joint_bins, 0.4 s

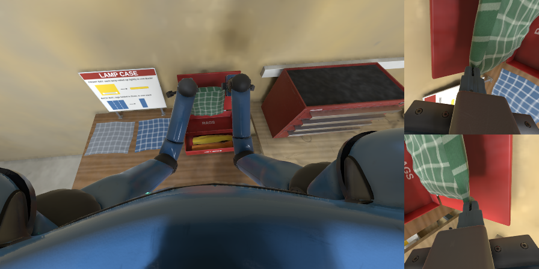R joints -2 20 113 -2 -89 -88, 649 -198 357, 69 0 -72, 72 -1 69, 2. L joints -26 26 103 -18 -88 -69, 649 10 356, 70 0 -72, -72 0 -70, 2. Torso joints 813. Base. Head -6 63. Camera 92 -6 899, 45 -5 -89, -10 -99 0

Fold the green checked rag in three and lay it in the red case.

128 126 128 128 131 128 3 128 126 128 128 130 129 0 99 128 128 128 128 128
